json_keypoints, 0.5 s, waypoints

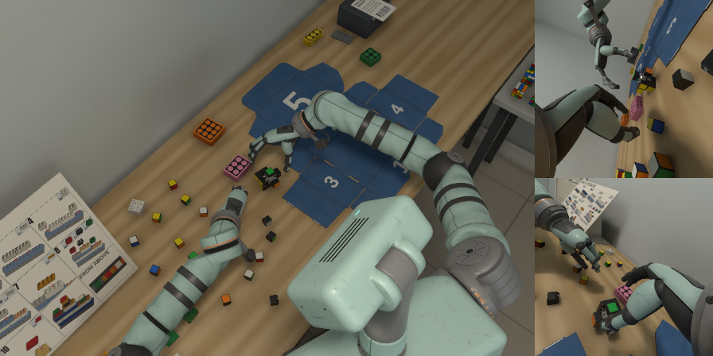R 599 -113 86, -20 38 -90, 64 75 17, 71, tips 13 -3 104, 20 81 106, 5 81 106. L 569 4 54, 57 -8 -81, -51 74 -43, 18, tips 13 -18 104, 13 -61 106, 5 -36 62. Base. Camera -49 247 1185, 47 -26 -84, -49 -87 -1
{"right": {"points": [623.9, -159.0, 194.0, 570.1, -147.3, 78.1, 628.7, -79.0, 93.7], "thumb": [12.9, -2.6, 104.3], "index": [19.8, 81.4, 105.5], "middle": [5.4, 81.4, 105.6]}, "left": {"points": [500.2, 13.1, 151.8, 559.5, 18.0, 45.9, 578.9, -10.1, 62.2], "thumb": [12.8, -18.1, 104.5], "index": [12.8, -61.0, 105.6], "middle": [5.0, -36.2, 61.6]}, "base": [0.0, 0.0, 0.000]}

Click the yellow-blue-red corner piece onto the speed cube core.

{"right": {"points": [612.9, -127.3, 203.8, 590.9, -156.8, 80.7, 606.8, -66.9, 90.5], "index": [19.7, 81.5, 105.5], "middle": [5.4, 81.5, 105.6]}, "left": {"points": [608.7, 96.7, 170.7, 632.9, 69.5, 54.8, 663.5, 54.5, 70.8], "thumb": [12.4, -18.3, 104.5], "index": [12.7, -60.0, 105.5], "middle": [5.0, -36.2, 62.4]}, "base": [0.0, -0.1, 0.000]}
